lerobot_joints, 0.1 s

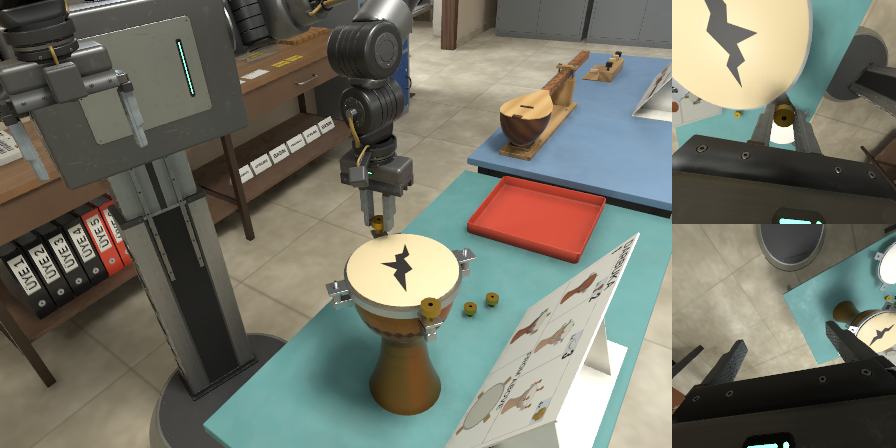R joints 136 25 -95 129 -72 41 -161, 359 -143 545, 0 0 -100, 0 100 0, 110. L joints 111 30 -122 118 -63 6 -76, 465 227 311, 0 0 -100, -94 -34 0, 27. Torso joints 803. Base. Camera 989 -207 780, -69 45 -57, 60 79 -10
{"right_j1.pos": 136.2, "right_j2.pos": 25.0, "right_j3.pos": -94.8, "right_j4.pos": 129.5, "right_j5.pos": -72.4, "right_j6.pos": 41.3, "right_j7.pos": -160.7, "right_grip.pos": 100, "left_j1.pos": 111.3, "left_j2.pos": 30.2, "left_j3.pos": -122.0, "left_j4.pos": 118.3, "left_j5.pos": -63.3, "left_j6.pos": 6.4, "left_j7.pos": -75.8, "left_grip.pos": 24, "t1.pos": 803.1, "forward.pos": 0.0, "left.pos": 0.0, "turn_left.pos": 0.0}

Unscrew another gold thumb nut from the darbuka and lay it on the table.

{"right_j1.pos": 136.1, "right_j2.pos": 25.0, "right_j3.pos": -94.8, "right_j4.pos": 129.3, "right_j5.pos": -72.4, "right_j6.pos": 41.3, "right_j7.pos": -160.8, "right_grip.pos": 100, "left_j1.pos": 110.1, "left_j2.pos": 30.7, "left_j3.pos": -120.1, "left_j4.pos": 117.8, "left_j5.pos": -65.1, "left_j6.pos": 6.3, "left_j7.pos": -44.9, "left_grip.pos": 19, "t1.pos": 803.1, "forward.pos": 0.0, "left.pos": 0.0, "turn_left.pos": 0.0}
